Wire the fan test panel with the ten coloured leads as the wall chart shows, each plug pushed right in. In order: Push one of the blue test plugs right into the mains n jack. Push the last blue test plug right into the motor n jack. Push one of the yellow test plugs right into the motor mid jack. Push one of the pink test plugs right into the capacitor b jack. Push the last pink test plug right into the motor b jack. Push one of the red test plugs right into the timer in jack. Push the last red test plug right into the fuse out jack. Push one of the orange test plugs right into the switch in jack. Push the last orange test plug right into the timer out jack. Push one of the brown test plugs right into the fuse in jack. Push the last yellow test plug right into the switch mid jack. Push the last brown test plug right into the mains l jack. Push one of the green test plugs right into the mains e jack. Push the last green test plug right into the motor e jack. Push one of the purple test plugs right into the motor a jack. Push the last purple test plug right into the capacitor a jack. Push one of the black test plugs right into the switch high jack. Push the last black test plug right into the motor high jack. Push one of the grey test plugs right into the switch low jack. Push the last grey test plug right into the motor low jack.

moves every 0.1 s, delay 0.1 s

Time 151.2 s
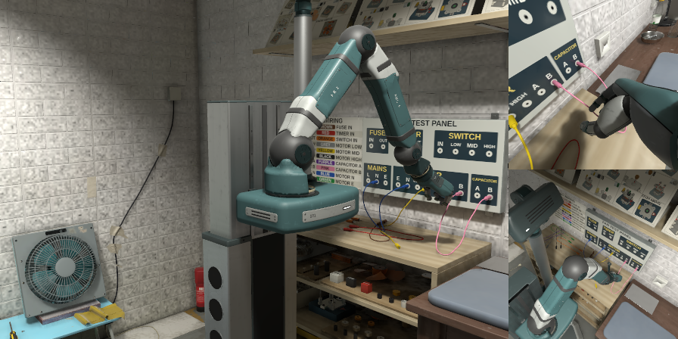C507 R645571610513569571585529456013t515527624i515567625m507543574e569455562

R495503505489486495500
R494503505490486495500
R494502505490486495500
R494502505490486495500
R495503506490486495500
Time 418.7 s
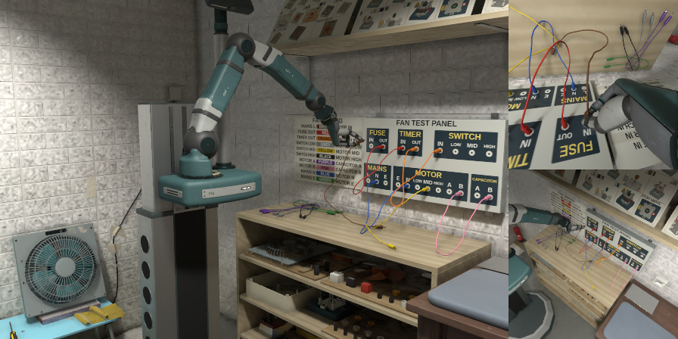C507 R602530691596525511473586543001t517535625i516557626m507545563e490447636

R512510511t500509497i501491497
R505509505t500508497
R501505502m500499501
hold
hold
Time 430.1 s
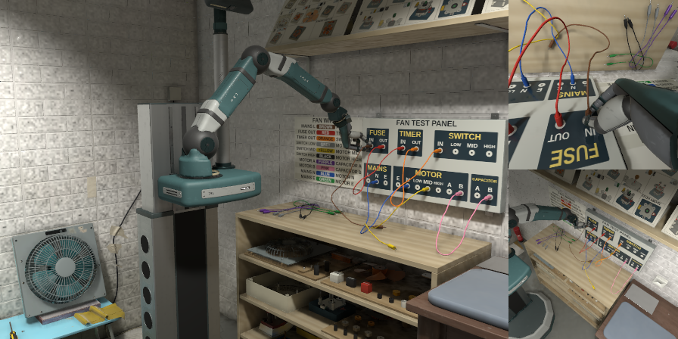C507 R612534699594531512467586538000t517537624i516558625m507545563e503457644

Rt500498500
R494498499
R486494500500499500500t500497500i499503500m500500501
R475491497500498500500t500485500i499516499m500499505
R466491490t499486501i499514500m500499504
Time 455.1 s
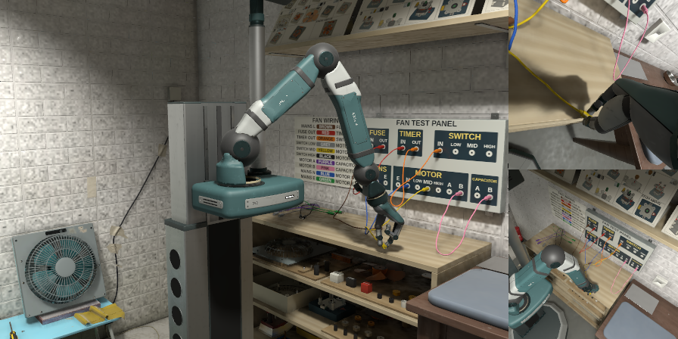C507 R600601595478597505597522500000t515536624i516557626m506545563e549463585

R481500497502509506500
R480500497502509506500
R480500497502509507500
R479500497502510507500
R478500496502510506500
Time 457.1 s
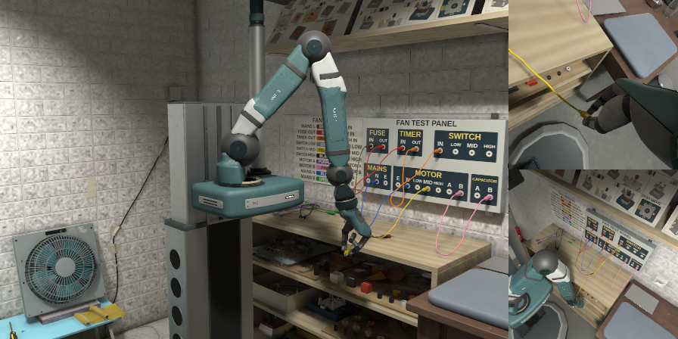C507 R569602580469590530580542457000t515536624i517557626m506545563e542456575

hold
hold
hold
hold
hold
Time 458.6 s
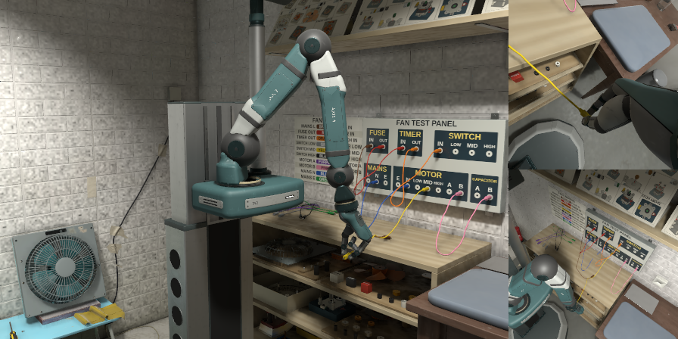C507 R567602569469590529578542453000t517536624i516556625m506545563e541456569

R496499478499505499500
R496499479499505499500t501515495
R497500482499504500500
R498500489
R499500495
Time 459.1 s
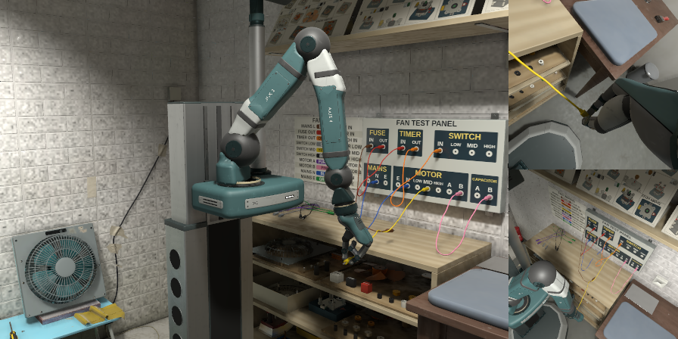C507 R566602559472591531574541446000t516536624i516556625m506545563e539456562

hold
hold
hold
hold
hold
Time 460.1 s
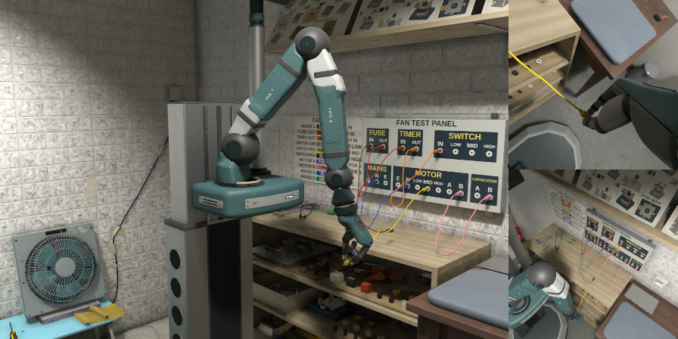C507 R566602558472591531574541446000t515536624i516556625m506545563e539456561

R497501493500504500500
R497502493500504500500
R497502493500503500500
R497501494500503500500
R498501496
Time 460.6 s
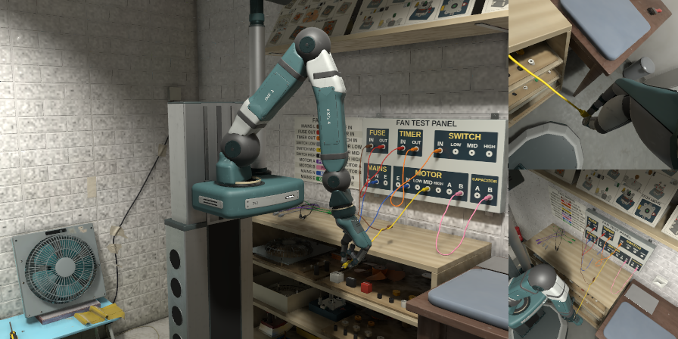C507 R564603555475591533570540441000t515536624i516556625m506545563e539457559

hold
R500500499
hold
R501498498
R505494494500499501500
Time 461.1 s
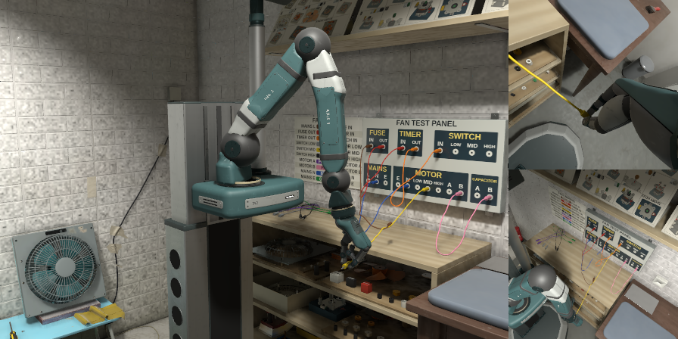C507 R564603554475591533570540441000t515536624i516556625m506545563e538457558

R509489489499497502500
R512483484499495503500
R515479481499494503500
R516477481499493502500
R516475481498493501500
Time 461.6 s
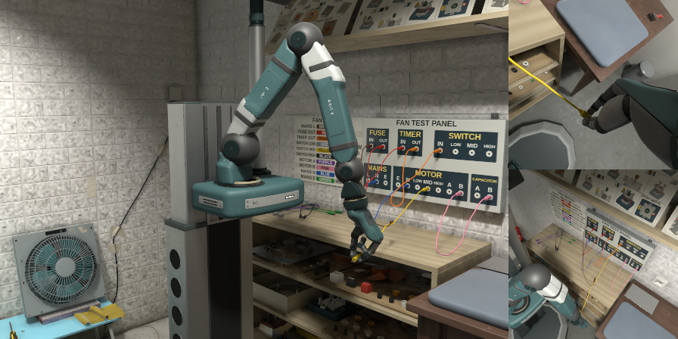C507 R570594547469590530572542446000t515536624i516556625m506545563e533454558

R516474482498494501500
R516474484499495501500
R516474485499495501500
R515473486499494501500
R515472487499494501500
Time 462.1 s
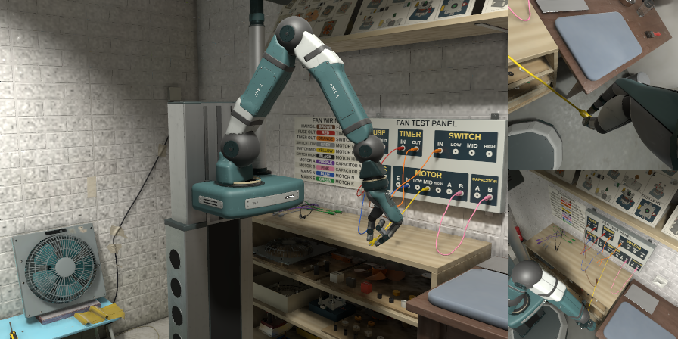C507 R578580538465591524577542453000t515536624i516556625m506545563e527450560

R516471488499495500500
R516471490499495500500
R516472491499495500500
R516471492499495501500
R516472493499495501500
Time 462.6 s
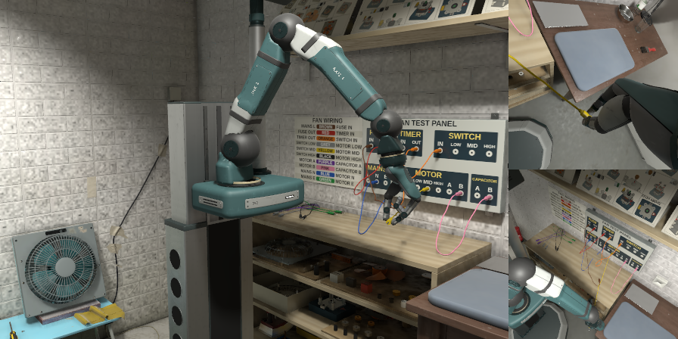C507 R587565532462591518581542460000t515536624i516556625m506545563e523447562

R513477494499495500500
R509483496499496500500
R505490498t500514495i503482492
hold
hold
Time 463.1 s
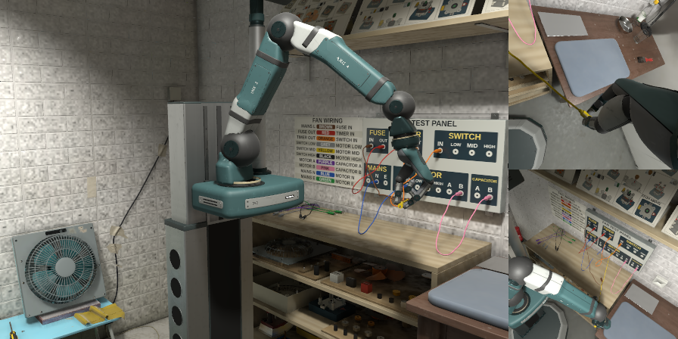C507 R592555530461591514584542465000t515535624i516556625m506545563e522447563

hold
hold
hold
R494508502500502500500
R488517506501504500500
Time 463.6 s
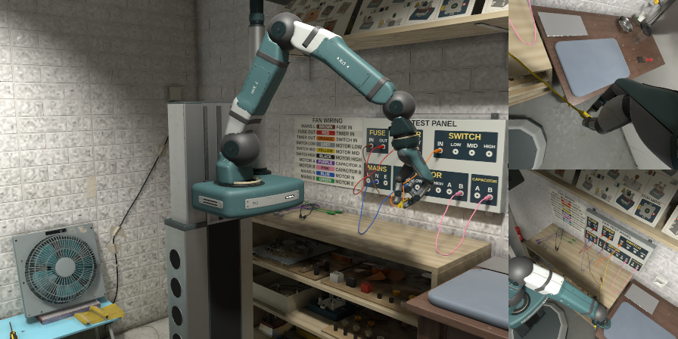C507 R592556530461591515584542464000t515535624i516555625m506545563e522447563

R482525509501506500500
R479530512501506499500
R477533513501507499500
R476534514501508500500
R477533515502507500500
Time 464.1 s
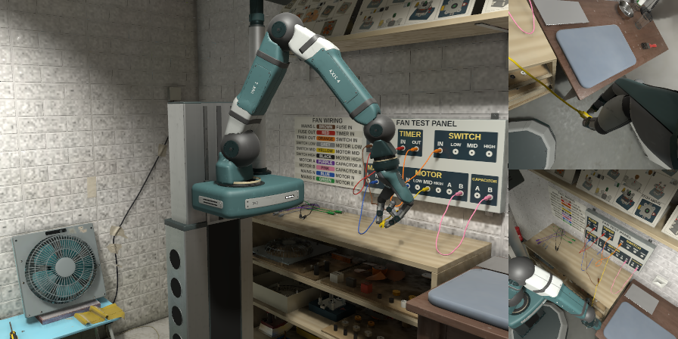C507 R581571536463591521579542456000t514535624i516555625m506545563e522447562

R478533516501507499500t502516495i503484494
R479533518501507499500
R480532521502507499500
R482531523502507499500
R485530526502507499500
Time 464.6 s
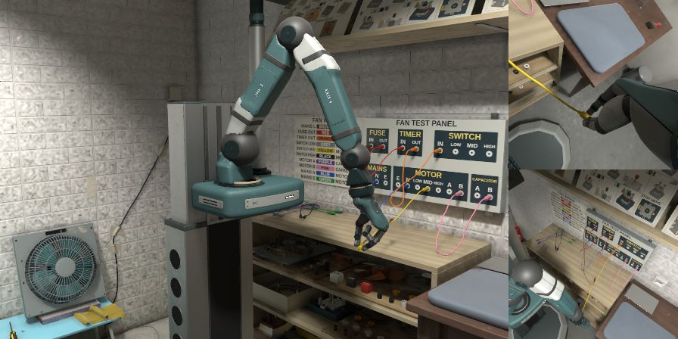C507 R570589546468590529573543447000t514535624i517555625m506545563e527450561

R491527530503507499500
R499521534503506498500
R510513535503504497500
R519506533502502496500
R521501525501500496500
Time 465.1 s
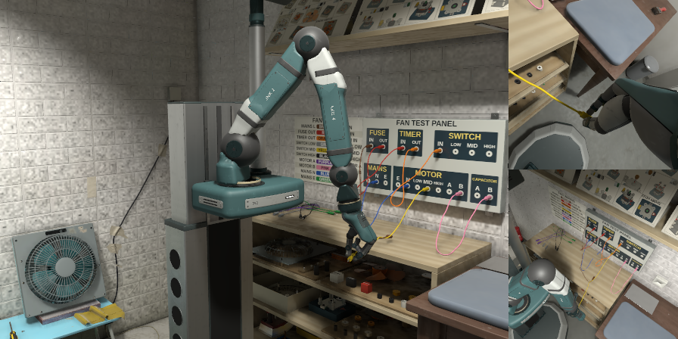C507 R570600563475590536569543442000t514535624i517555625m506545563e538455564

R518498517501499497500
R511498510
R504499504500500499500
hold
Rt503516495
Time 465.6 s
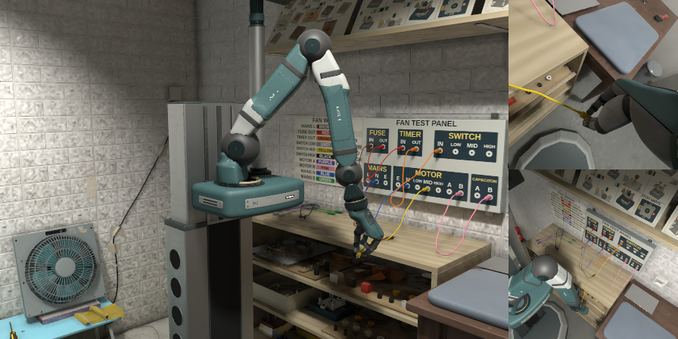C507 R577600569478590537571541443000t514535624i517555625m506545563e541457569

hold
hold
hold
R504500498499496501500
R508500496498492502500
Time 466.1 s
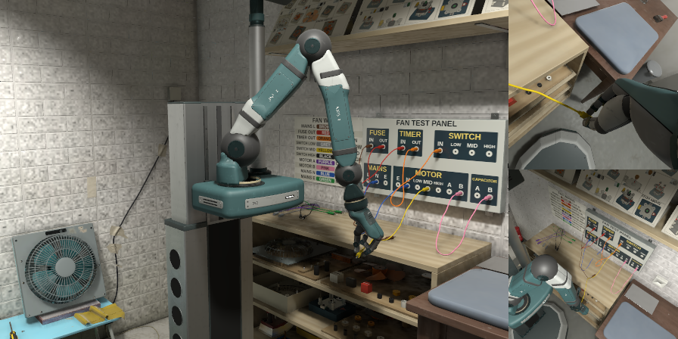C507 R577600569478590536572541443000t514535624i517555625m506545563e541456569

R510500495498490502500
R510499495498489503500t504516495
R511499494498488503500
R511500494498488502500
R511500495498488502500
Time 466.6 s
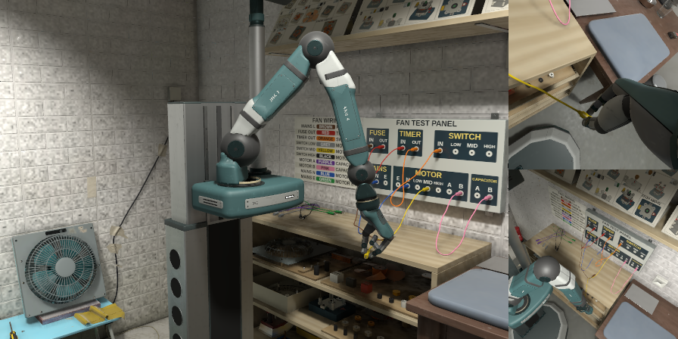C507 R582600566467590527580542457000t515535625i517555625m506545563e543458568

R511500496498488502500
R511500496498488502500
R511499497498488502500
R510499498498488502500
R510500498498488502500
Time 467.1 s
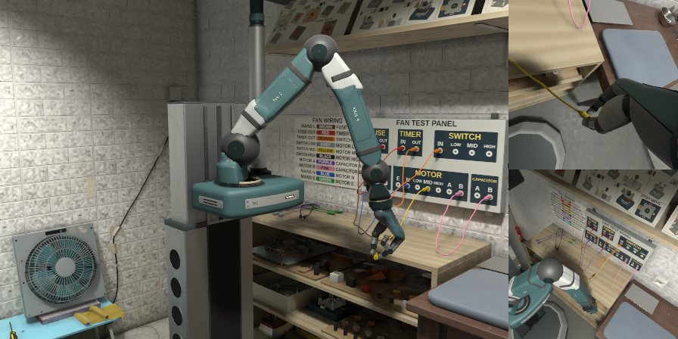C507 R588600564458590515586544474000t515535625i517555625m506545563e545460567

R511501499498488501500
R511500499498488501500
R510500500498488501500
R510500500498488501500
R511500500498488501500
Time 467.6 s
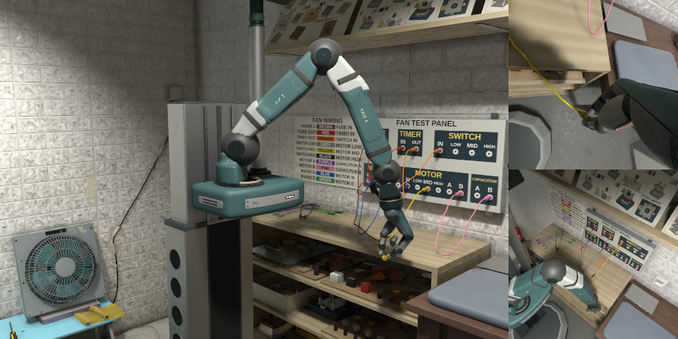C507 R593600563454589502589546493000t515535625i517555625m506545563e548463568

R511501501499488501500
R511501502499488501500
R511500502499488501500
R510500502499488500500
R510501502499488500500
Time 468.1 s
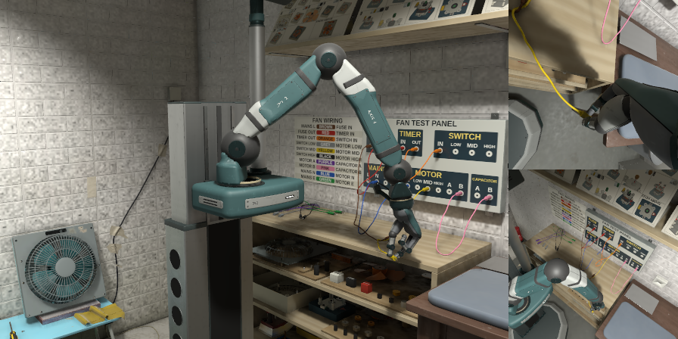C507 R599600563453588488587548511000t515535625i517555625m506545563e551466569

R510501502499488501500
R510501503499488501500
R511500504499488500500
R511501504499488500500
R511501504499488500500
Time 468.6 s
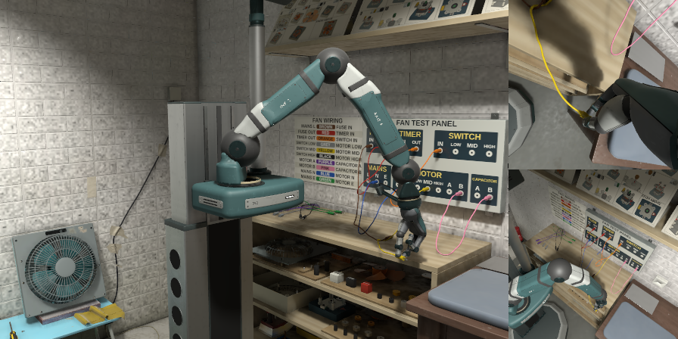C507 R605600564457587475582549530000t515535625i517555625m506545563e554468571

R511501505499488500500
R510501506499488500500
R511501506499488499500
R511501507499488499500
R511501508499488499500
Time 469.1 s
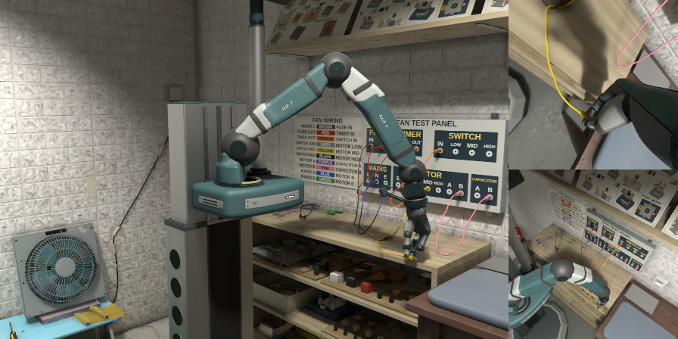C507 R611601566464586464573550546000t515535625i517555625m506545563e557471573

R511501509499488500500
R511501509499488500500
R512502510499488499500
R512502510499488498500
R512502511498488498500
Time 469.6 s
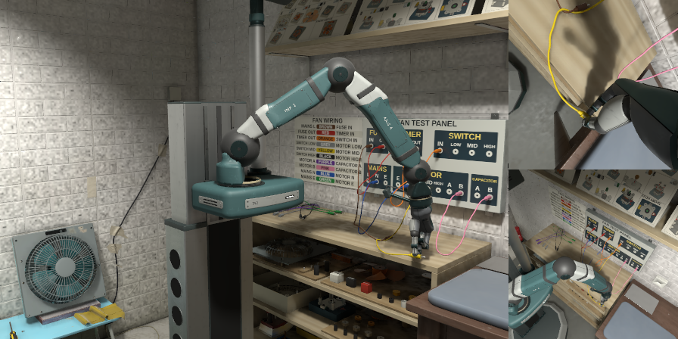C507 R618602571474585454562551560000t515535625i517555625m506545563e559474576

R512503512498488498500
R513504513498488497500
R513506514499489496500
R512506513499491496500
R510505511499493496500
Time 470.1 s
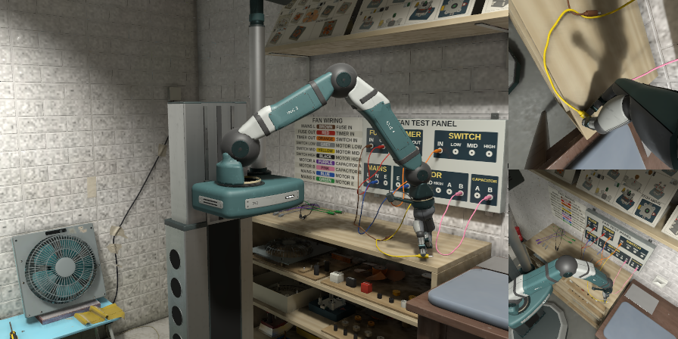C507 R625604577489584448550550571000t515535625i517555625m506545563e562478580

R505504507500496497500
Rt504516495
hold
hold
hold
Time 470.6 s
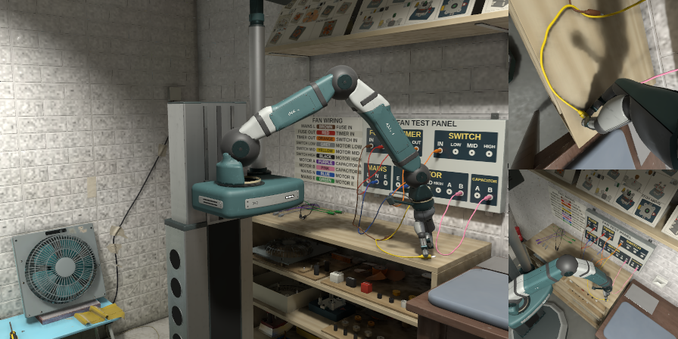C507 R628605579494584447548549573000t516534625i517555625m506545563e562479582

hold
hold
hold
hold
hold
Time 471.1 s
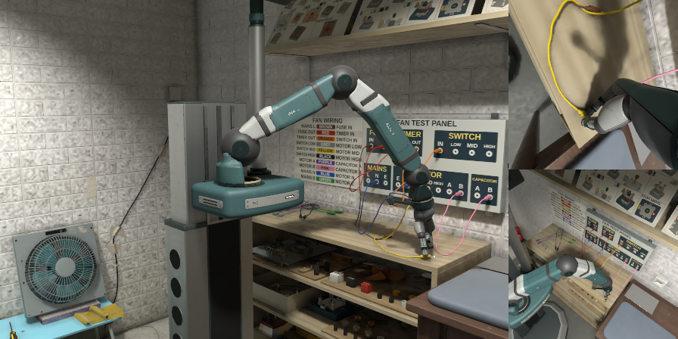C507 R628605579494584447548549573001t516534625i517555625m506545563e562479582

hold
hold
hold
hold
hold
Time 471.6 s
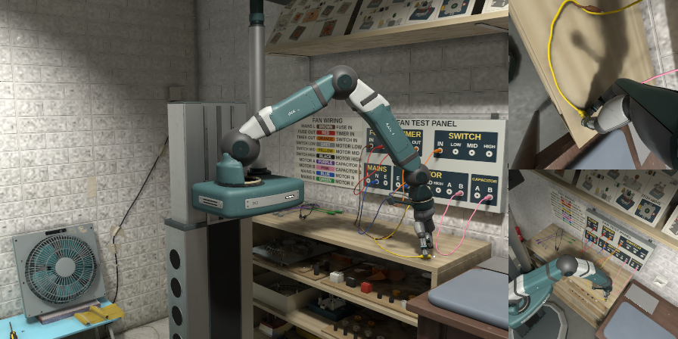C507 R628605579494584447548549573001t516534625i517555625m506545563e562479582

hold
hold
hold
hold
hold
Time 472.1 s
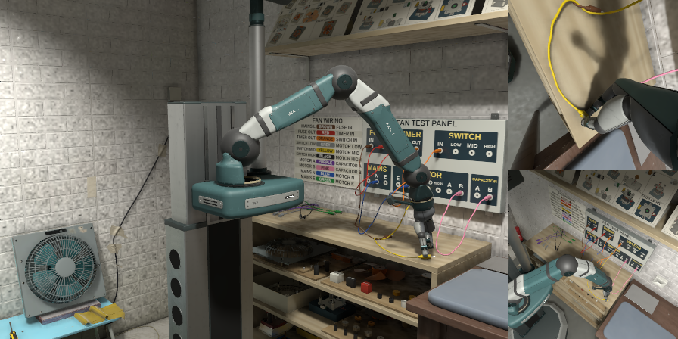C507 R628605579494584447548549573001t516534625i517555625m506545563e562479582

hold
hold
hold
Rt501517494
hold
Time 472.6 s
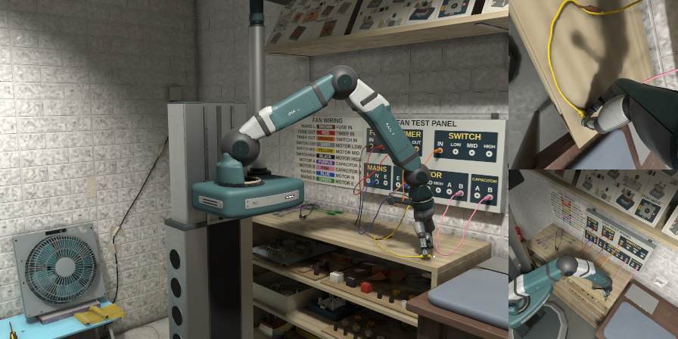C507 R628605579494584447548549573001t516534625i517555625m506545563e562479582

hold
Rt502513496i502488495
Rt501504499i501496499
Rt500499500i500501500
Rt500497500i499503500
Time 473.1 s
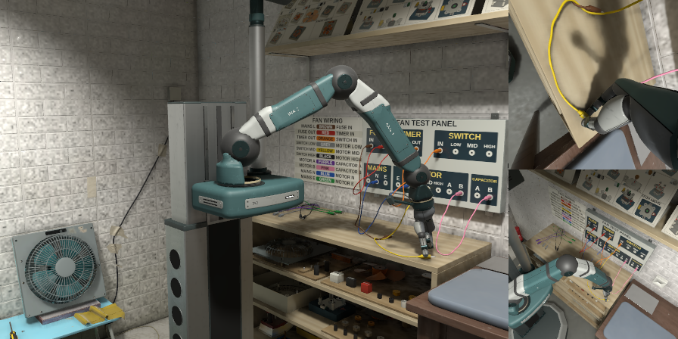C507 R628605579494584447548549573001t516533625i517555625m506545563e562479582

Rt500496500i499505500
hold
Rt500499500i499505501
Ri499505501
Rt500499500i499509501m500500502
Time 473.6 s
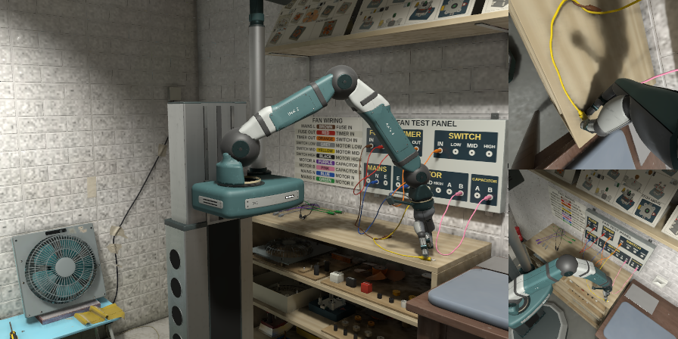C507 R628605579494584447548549573006t516529625i517557625m506545563e562479582

R500500500i499510501m500498504
R500498501t500498499i498513501m500497505
R501491502500501500500i498513501m500500505
R501484504501503499500i498512501m500500503
R500484506502507498500i499502500m500500502
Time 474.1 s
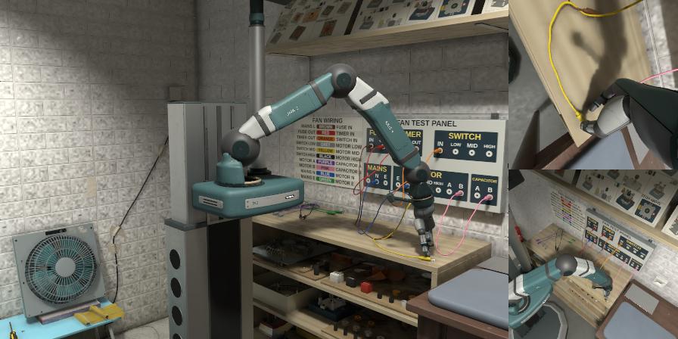C507 R628603580494585447549549572014t515528624i515570625m506543569e562478582

R499487509504512496500i500496500m500500502
R499490510505515495500i501494500m500500502
R498491510506517495500m500500502
R497492511507517495500m500500502
R497493511507517495500m500500502
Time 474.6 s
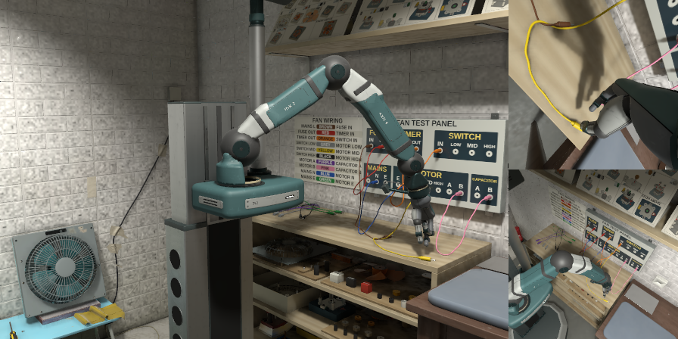C507 R627597585489590457570538561012t515527624i515567625m507543572e557472583

R497494511507516495500m500500502
R497494511508516495500m500501502
R496495511508516495500
R496495510508516495500
R495496510509515495500
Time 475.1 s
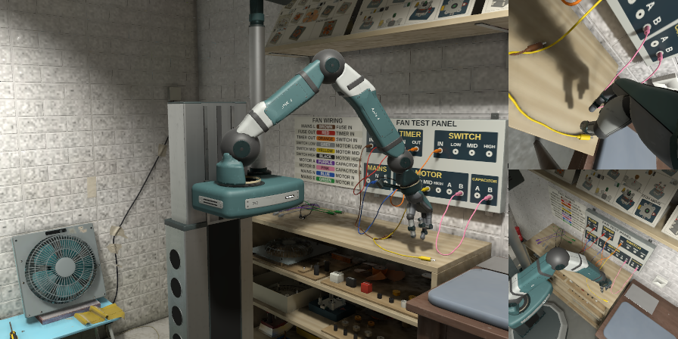C507 R625594592487596474588523541013t515527624i515567625m507544574e554468585

R495497511509515495500
R495498512510515495500
R495498512510514494500
R494499511510514494500
R494500511511514495500
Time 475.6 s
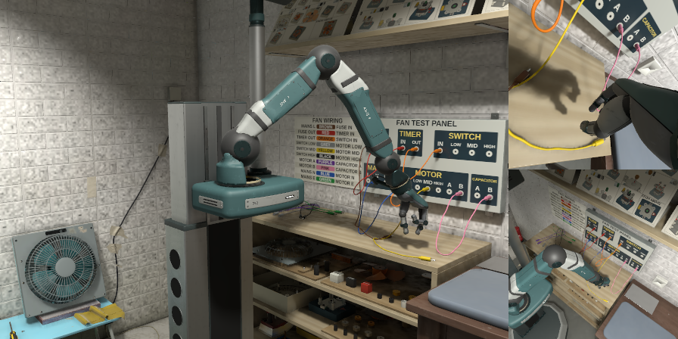C507 R623592599493600495598508517013t515527624i515567625m507544574e551465586

R493501512512514495500
R493501513512513495500
R493501513513513495500
R493501512513513495500
R493502512513512495500
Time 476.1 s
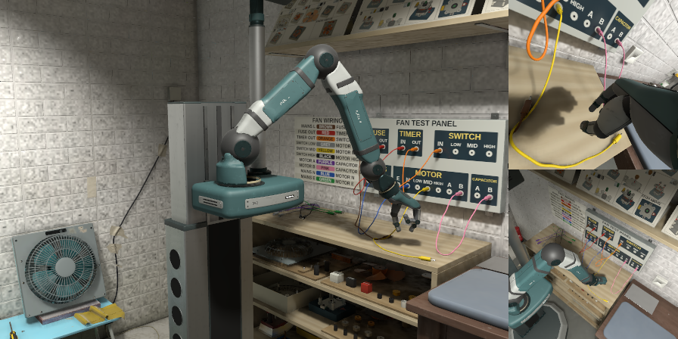C507 R620593606504598519600498492013t515527624i515567625m507544574e549464588

R493502513514512495500
R492502514515511495500
R492503514515510496500
R492504515515510496500
R491505517516509496500
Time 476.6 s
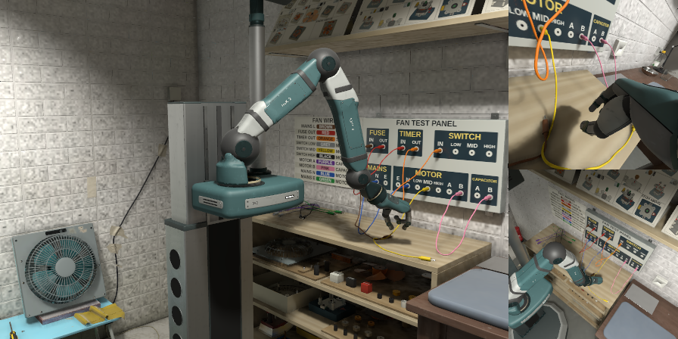C507 R616593614518589542595494470013t515527624i515567625m507544574e551466591

R489507520516507495500
R488510522516506495500
R488511524517505495500
R488512525516503496500
R490510521513502497500
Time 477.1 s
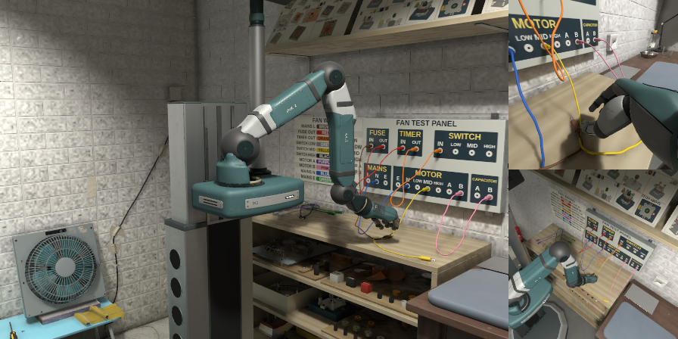C507 R611598626532570563590498457013t515527624i515567625m507544574e557475599

R493507515510501498500
R496504508
R498501502502500499500
hold
R500500500
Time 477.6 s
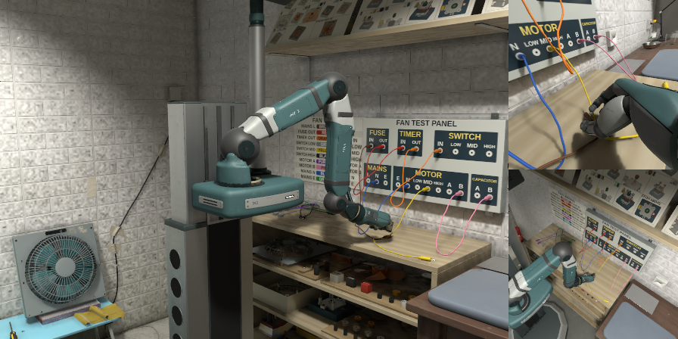C507 R609600632535561571590500456013t515527624i515567625m507544574e560482604

hold
hold
R503502504
R506504508500499500500
R507506509
R508507507500499500500
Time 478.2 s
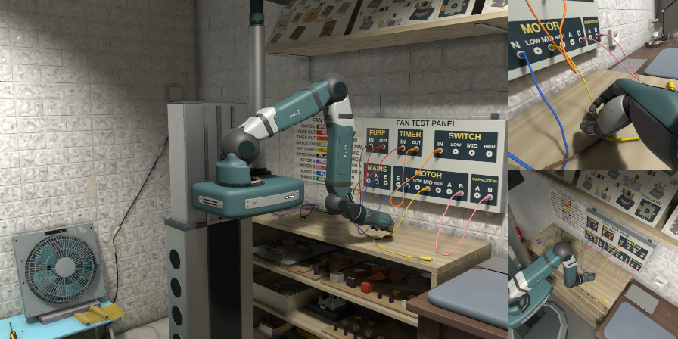C507 R610601634534561571590500457013t515527624i515567625m507544574e560483605

R508508504
R508509500
R506510497500501500500
R505509496500501500500
R502506496
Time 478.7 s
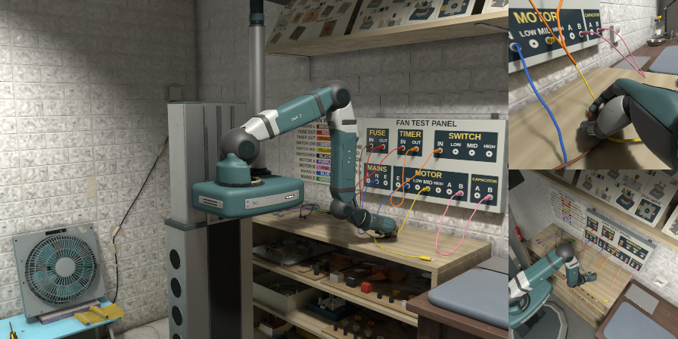C507 R614606635535561571590500456013t515527624i516567625m507544574e562488606

R501502498
hold
Rt499500500i499499500
hold
hold
